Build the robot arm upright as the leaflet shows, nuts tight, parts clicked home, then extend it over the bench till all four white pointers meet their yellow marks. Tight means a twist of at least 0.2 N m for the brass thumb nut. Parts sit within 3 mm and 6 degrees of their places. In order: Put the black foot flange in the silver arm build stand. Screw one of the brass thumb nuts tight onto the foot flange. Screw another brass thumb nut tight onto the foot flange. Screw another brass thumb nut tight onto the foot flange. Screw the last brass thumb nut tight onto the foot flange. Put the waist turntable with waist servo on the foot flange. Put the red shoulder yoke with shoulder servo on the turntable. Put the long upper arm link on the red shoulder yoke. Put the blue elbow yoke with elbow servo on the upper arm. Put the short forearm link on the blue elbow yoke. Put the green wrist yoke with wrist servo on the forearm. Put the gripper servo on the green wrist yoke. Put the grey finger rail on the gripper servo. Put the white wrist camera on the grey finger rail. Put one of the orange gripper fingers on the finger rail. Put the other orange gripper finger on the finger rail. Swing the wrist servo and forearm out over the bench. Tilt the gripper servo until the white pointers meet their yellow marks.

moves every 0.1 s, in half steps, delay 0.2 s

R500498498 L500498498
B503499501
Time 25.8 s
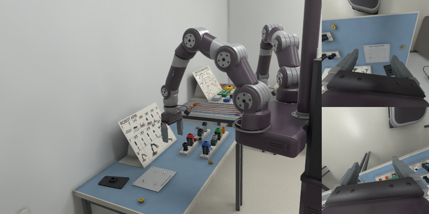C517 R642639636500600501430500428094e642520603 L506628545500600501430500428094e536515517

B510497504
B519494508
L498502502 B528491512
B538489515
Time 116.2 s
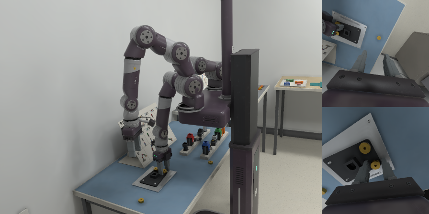C517 R490688568501600501566499575036e513567583 L462632517499600501470500405048e484509526

R502498502498402500500
R502500502500438500500
R500498502500478500500
hold
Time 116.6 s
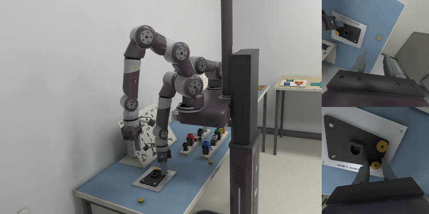C517 R490688567500600500499500600036e513567584 L462632517499600501470500405048e484509526

hold
R502500500500544500471
R502500500500588500500
R502498502500608502500
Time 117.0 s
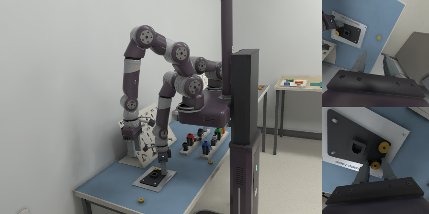C517 R490688568500600500498500600036e513567584 L462632517499600501470500405048e484509526

R502498500500606502500
R502498500500606500500e495498495
R502498500500608500500
R502498500500606500500
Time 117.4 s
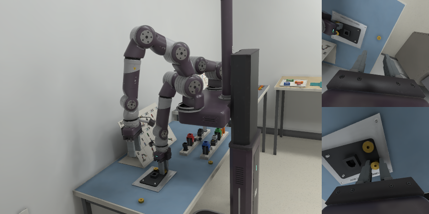C517 R490688568500600500569500573024e513567584 L462632517499600501470500405048e484509526

R502498500500606500500
R502498500502606500500
R502498500502606500500
R500498500500606502500
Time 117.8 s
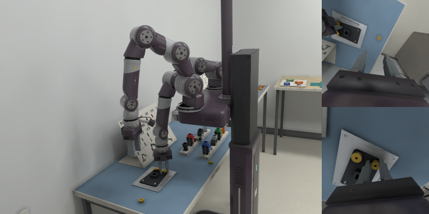C517 R490688568500600500600500502024e512566583 L462632517499600501470500405048e483509526

R500498500500608502500
R500498500500606502500
R500498500500606502500
R500498500500608500500
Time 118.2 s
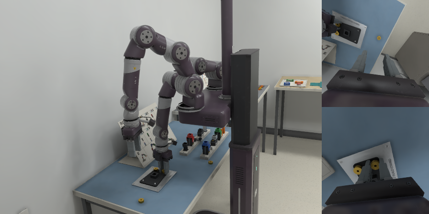C517 R491688568500600500572500431024e512567583 L463632517499600501470500405048e484509526

R502498502500608500500
R502498502500608500500
R502498502500608502500
R502498500500608502500
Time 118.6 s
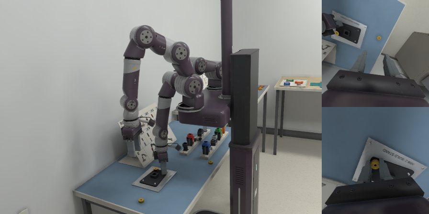C517 R490688567500600500511500401024e512567583 L462632517499600501470500405048e484509526

R502498500500608500500
R502498500500610500500
R500498500502608500500
R500498500502606500500
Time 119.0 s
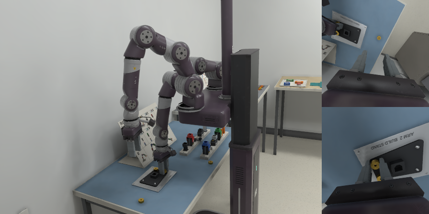C517 R490688568500600500430500429025e512567583 L462632517499600501470500405048e484509526

R500498500500600502500
R500498500500564502500
hold
hold
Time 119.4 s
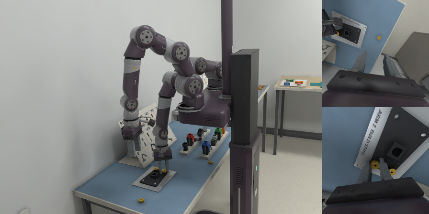C517 R490688568500600500400500494025e512567583 L462632517499600501470500405048e483509526

hold
R500498500500514500500
R500498500500524500500
R500498500500518502500
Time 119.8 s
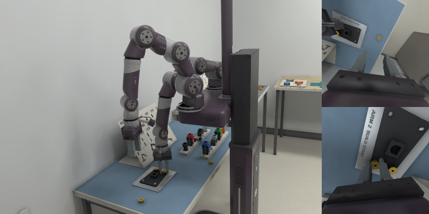C517 R490688568500600500400500500024e512567583 L462632517499600501470500405048e484509526

hold
hold
hold
R500500502498514500500
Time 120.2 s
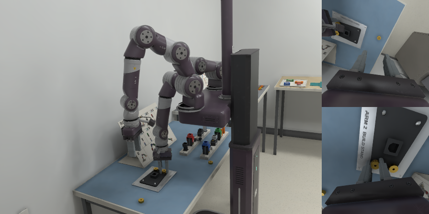C517 R490688567500600501401500510023e512567583 L462632517499600501470500405048e484509526

R500500502498526500500
R500500502500522500500
hold
hold
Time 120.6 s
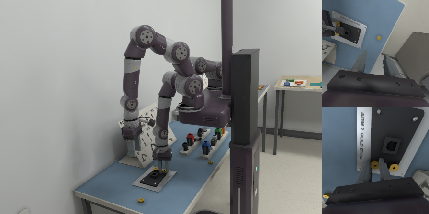C517 R490688568500600500402500520024e512567583 L463632517499600501470500405048e483509526

R500498500500502500524
hold
R502500502
hold
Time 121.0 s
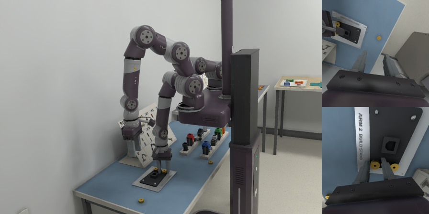C517 R490688567500600500403500522047e512567583 L462632517499600501470500405048e483509526

hold
hold
R502496502
R502488502
R502474500
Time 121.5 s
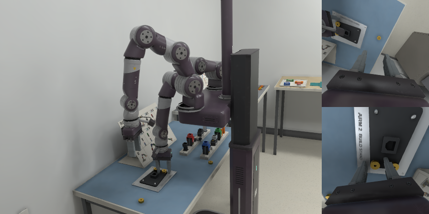C517 R490688568501600500403500523048e512567583 L462632517499600501470500405048e484509526

R502450500
R502432502
R500422502
R500424500
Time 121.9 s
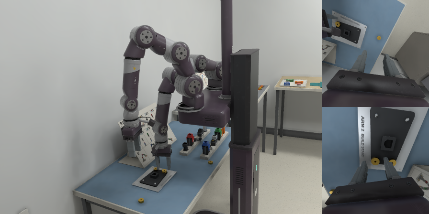C517 R490680567500600500403500523048e513561583 L462632517499600501470500405048e484509526

R502442500
R502464500
R502482502
hold
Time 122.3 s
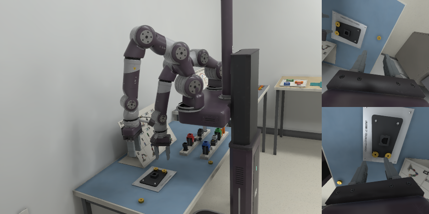C517 R490667568500600500403500523048e514547585 L462632517499600501470500405048e483509526

hold
R500498500
hold
B494502500
B482506500
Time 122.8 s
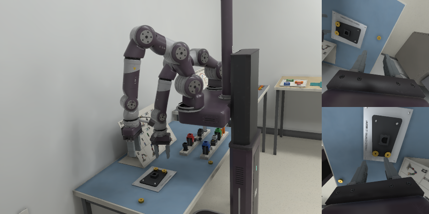C517 R490666568501600500403501523048e515546585 L462632517499600501470500405048e484509526

L506498497500500500500 B469511500
B459514500
R507498497500500502500 B449518500
B443520499
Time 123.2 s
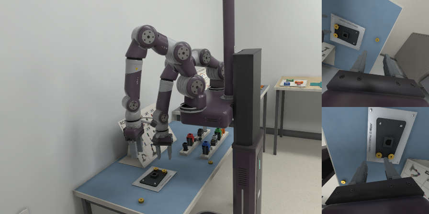C517 R494666563501600500403501523048e520546579 L467632512500600500470500405048e488509520

B440521499
R500498502 B440520500
B442520500
L501498504 B447518500
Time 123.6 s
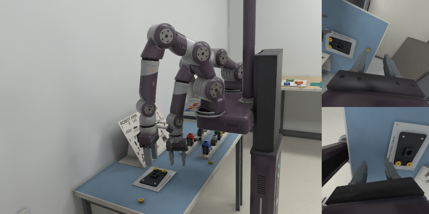C517 R512666543500600500403500523048e536546561 L484632493500600501470500405048e504509502

B457515500
B466512500
B478508500
B491503500
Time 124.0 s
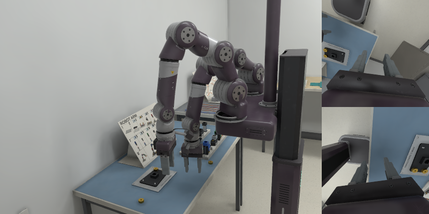C517 R528665525500600500403500523048e552545544 L500632475499600501470501405048e520509484

hold
hold
L500498502
hold
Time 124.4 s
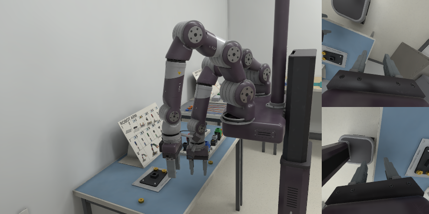C517 R531665521500600500403500523048e556545539 L503632471500600501470500405048e524509480

hold
hold
hold
hold
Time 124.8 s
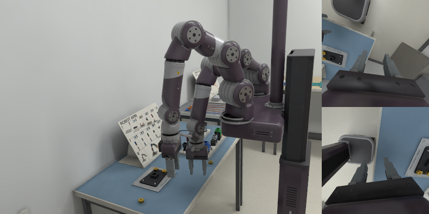C517 R531665521500600500403500523048e556546539 L503632471500600501470500405048e524509480

hold
hold
hold
hold
hold
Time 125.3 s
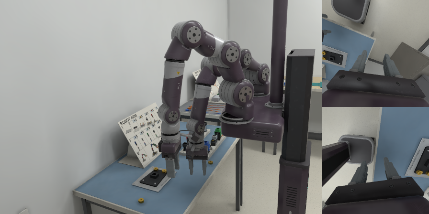C517 R531666522500600500403500523048e556546539 L503632471500600500470500405048e524509480

R509496517 L507498515500496500500
R519494533500502500500 L514500532500488500500
R531492555500504500500 L520502559498480500500
R539490574500506500500 L524504581500474500500
R544486589500506500500 L525510599500468500500
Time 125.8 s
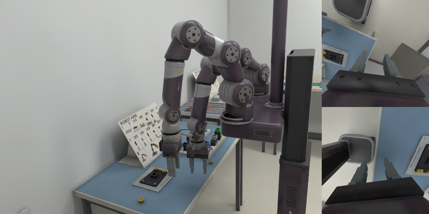C517 R533665525500600500403500523048e556544541 L504632474500600500474500404048e524509482

R543484596500506500500 L524514603500464500500
R542482602502506500500 L521518606500464500500
R538482603502506500500e484474564 L520520604500464500500
R538480603500506498500e479474571 L521520606500464500500
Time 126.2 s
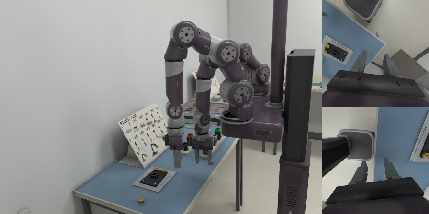C517 R541662543500600499404500528048e555537550 L509634494500600500496500400048e521509495

R536478601500506498500 L519518606502464500500
R534474601502506500500 L523518606502464500500
R534470601502506500500 L524520605502464502500
R534472601502506500500 L526524605502464502500e534528579
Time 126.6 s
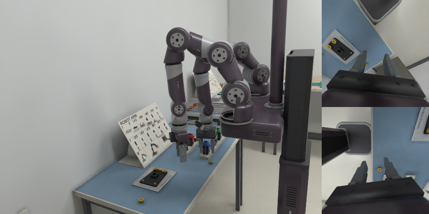C517 R549659564500600499405500532048e552532566 L514640516500600499522499403048e520514514

R534470599502508500500 L530526602504464499500e534530579
R537468599502508500500 L534530601504464499500e534532579
R541466596502506500500 L538530601504464501500e537534576
R545464593502506500500 L541530598502464502500
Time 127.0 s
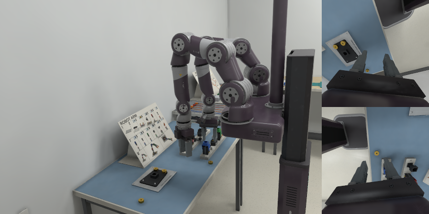C517 R556652586500600499407500536048e555526587 L520646537500600499547499412048e526520534

R548464591502506500500 L545532595502464500500
R554464587502506498500 L548536592504464499500e543540573
R557462583502506498500 L550536590504464499500
R562462580502508500500 L556538589504464499500
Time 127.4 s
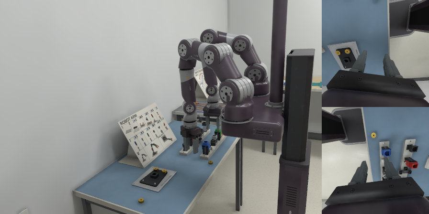C517 R565645606499600499409500541048e566518607 L529654558500600499569499428048e533528552

R568466577502508500500 L561540584502464500500
R572466576502506498500 L565540581502464502500
R573468573502506498500 L565540573502464500500
R574468577502506498500e599486487 L561540564502468500500e577572434
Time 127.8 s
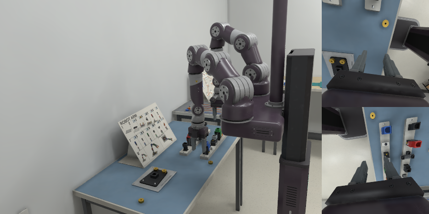C517 R577639622499600499411499545048e582511621 L539661574500600499584500445048e544537568

R572472580502506498500 L551536553502474500500e565570424
R565478573500506502500e572502494 L543538530498480498500e552572423
R562486569502506498500 L530528517493486497500e534558434
R544494561 L530516506e520540445
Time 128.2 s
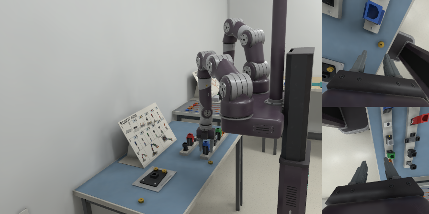C517 R595633640499600499413500549048e601508622 L552671588498600504594503467048e555546574

R526498540502502498500 Le507528460
R512496520 Le493516475
Le488512482
Le490512482
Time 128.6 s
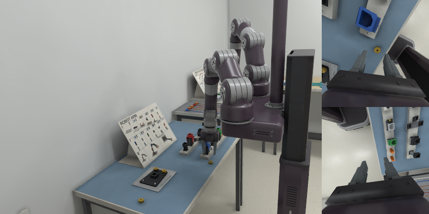C517 R605631652499600499414500552048e609509627 L556675591495600502596505473048e561552568

Le490512482
Le490512480
R502498498500502500500 Le490512480
hold
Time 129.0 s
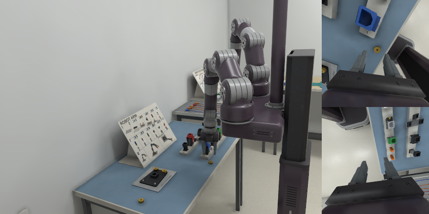C517 R605631652500600500414500552048e609509627 L556675590496600502596505473048e561552568

Le485488560
L499500496500500502500
L498498500
hold
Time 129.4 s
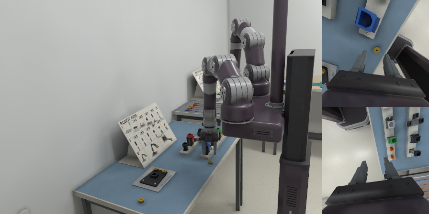C517 R605631652500600500415500552048e609509628 L556675591497600502596503473048e559550574

hold
hold
hold
hold
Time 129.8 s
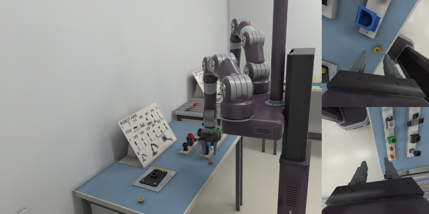C517 R605631652500600500415500552048e609508629 L556675590496600502596505473048e560550573

hold
Re500500500 Le498498513
hold
L498498500496500503500
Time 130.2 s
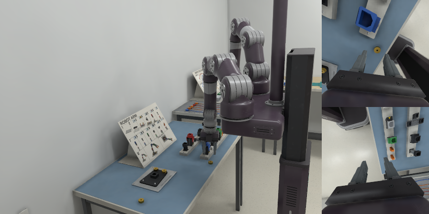C517 R605631652500600500415500552048e609508629 L556675590496600502596505473048e560550573

L497500496489500504500
L498500490483498507500
L500498490485498509500
L499498496496502513500
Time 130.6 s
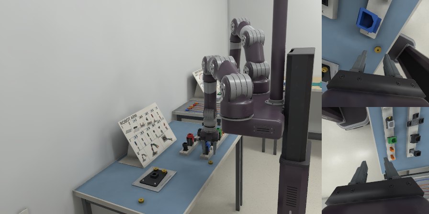C517 R605631652500600500415500552048e609508629 L555675590494600498596505473048e560550576

L496498501507504515500
L496498501513504516500
L496498503517506513500
L498498502518506511500
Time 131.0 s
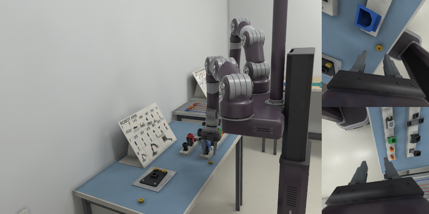C517 R605631652500600500415500552048e609508629 L555675590486599494595512472048e564551577

L500498502520506506500
L503498504521506502500
L504500501520506498500
L504500499519506494500
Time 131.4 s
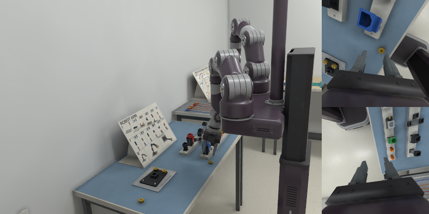C517 R605631652500600500415500552048e609508629 L554675591478597508593523470048e567552570

L504500499518508490500
L506500499516508487500
L506500499511508484500e482510461
L508500498509508482500e479506474
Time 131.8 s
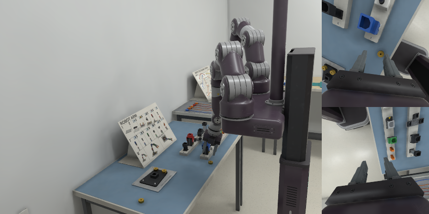C517 R605631652500600500415500552048e609508629 L555675592483596523592524469048e566554556

L507500495503506483500
L504500491489504488500
L500500492478502494500
L500502492473500495500
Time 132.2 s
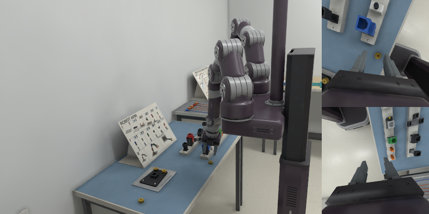C517 R605631652500600500415500552048e609509629 L556675592494595529593517466048e563557548

L502502491473500495500
L500500490473500497500
L500498490475500499500
hold
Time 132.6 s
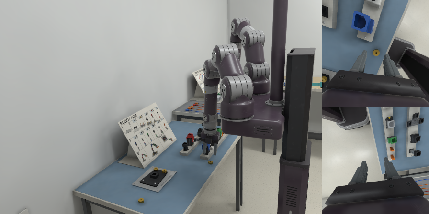C517 R605631653500600500415500552048e609508629 L557675591500599511593505463048e560552565

hold
hold
L500498500500500500500
hold
